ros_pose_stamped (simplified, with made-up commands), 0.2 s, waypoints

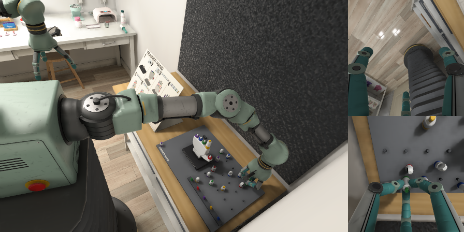R -72 -787 48, 0 0 -100, 97 -24 0, 11, tips 0 -13 144, 13 7 144, -11 6 144. L 482 -13 337, 0 0 -100, 0 -100 0, 142, tips 0 82 147, 71 -41 147, -71 -41 147. Base. Camera -326 -276 820, 65 -26 -71, -27 -96 11
right_pose: {position: {x: -0.0723, y: -0.7870, z: 0.0478}, orientation: {x: -0.786, y: -0.618, z: 0.000, w: 0.000}}
right_gripper: {position: 0.0105}
right_thumb: {thumb_x: 0.0000, thumb_y: -0.0126, thumb_z: 0.1440}
right_index: {index_x: 0.0127, index_y: 0.0071, index_z: 0.1444}
right_middle: {middle_x: -0.0108, middle_y: 0.0065, middle_z: 0.1440}
left_pose: {position: {x: 0.4818, y: -0.0134, z: 0.3366}, orientation: {x: -1.000, y: 0.000, z: 0.001, w: 0.001}}
left_gripper: {position: 0.1421}
left_thumb: {thumb_x: 0.0000, thumb_y: 0.0820, thumb_z: 0.1466}
left_index: {index_x: 0.0711, index_y: -0.0410, index_z: 0.1465}
left_middle: {middle_x: -0.0711, middle_y: -0.0410, middle_z: 0.1465}
base: {forward: 0.0000, left: 0.0000, turn_left: 0.000}

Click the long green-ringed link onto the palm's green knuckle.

right_pose: {position: {x: -0.0718, y: -0.7860, z: 0.0543}, orientation: {x: -0.786, y: -0.618, z: 0.000, w: 0.000}}
right_gripper: {position: 0.0274}
right_thumb: {thumb_x: 0.0000, thumb_y: 0.0140, thumb_z: 0.1252}
right_index: {index_x: -0.0217, index_y: -0.0125, index_z: 0.1130}
right_middle: {middle_x: 0.0220, middle_y: -0.0126, middle_z: 0.1136}
left_pose: {position: {x: 0.4819, y: -0.0136, z: 0.3365}, orientation: {x: -1.000, y: 0.000, z: 0.000, w: 0.000}}
